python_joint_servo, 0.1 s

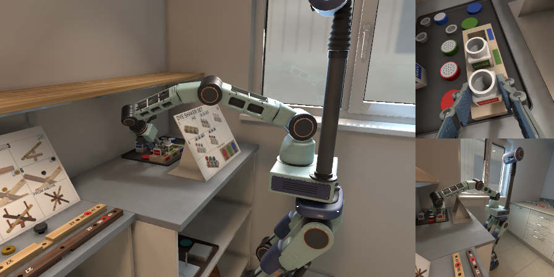R joints -24 65 -16 51 -29 80 114, 668 0 69, -1 -71 -71, -100 0 1, 43. Torso joints 340. Base. Camera -112 1197 534, 38 -88 -28, -92 -40 1
arm.servo_j([-0.416, 1.127, -0.276, 0.894, -0.507, 1.403, 1.988])
arm.gripper.move(0.043)
torso.move(0.340)
base.move(0.000, 0.000, 0.000)

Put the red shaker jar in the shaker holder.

arm.gripper.move(0.053)
